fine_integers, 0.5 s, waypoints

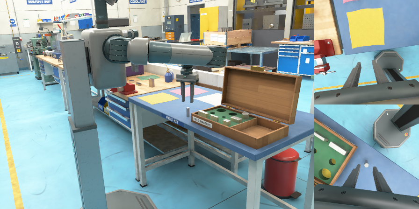R 515 -55 108, 0 0 -100, -56 83 0, 45. L 360 440 248, 0 0 -100, 15 -99 0, 41. Base. Camera -264 -1387 566, 38 88 -30, 91 -41 -5
51538,-5542,10819,9205,-29989,-14,4541,36027,43998,24765,-31320,-2333,60,4058,0,0,0

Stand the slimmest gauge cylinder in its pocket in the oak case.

51558,-5682,4841,9202,-29989,-8,4541,36036,43975,24772,-31320,-2333,57,4058,0,0,0
